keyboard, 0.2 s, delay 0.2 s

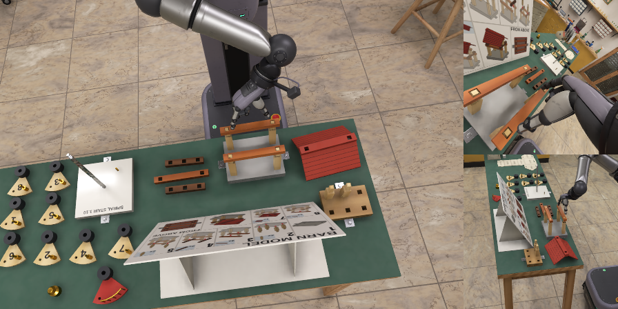R -26 803 481, 7 98 -18, -95 1 -30, 56, tips 13 -7 104, 13 85 105, 5 37 62, -8 34 55. Base. Camera 958, -8 90 43, 100 9 0

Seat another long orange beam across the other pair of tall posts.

> a1 f1 e1 x1
